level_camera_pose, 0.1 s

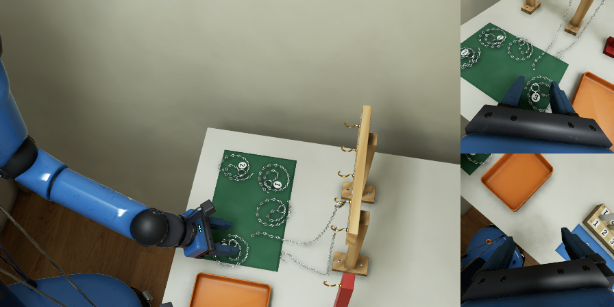R -173 1322 356, 37 92 11, 65 -18 -74, 94. L -51 1373 623, 69 69 19, 21 6 -98, 52. Camera 1422, -3 85 53, 100 3 0
R457831339537592511565482426094 L487843406569569519521506402052

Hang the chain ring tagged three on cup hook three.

L488844406570569519519508402049
